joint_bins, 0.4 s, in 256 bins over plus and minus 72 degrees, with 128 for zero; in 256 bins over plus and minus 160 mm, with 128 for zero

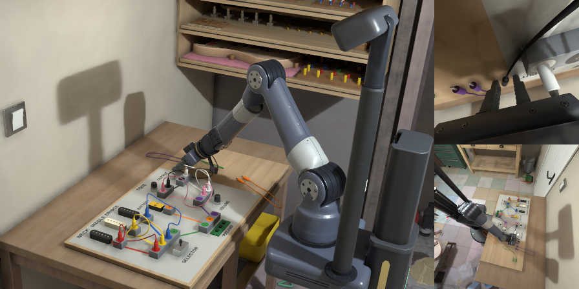R joints 23 51 90 -81 -18 -118, 637 -174 34, 72 3 -70, -4 100 0, 26. Torso joints 508. Base. Camera -272 1505 1035, 37 -82 -43, -90 -43 5

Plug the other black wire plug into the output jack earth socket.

128 128 128 128 128 128 0 128 128 128 128
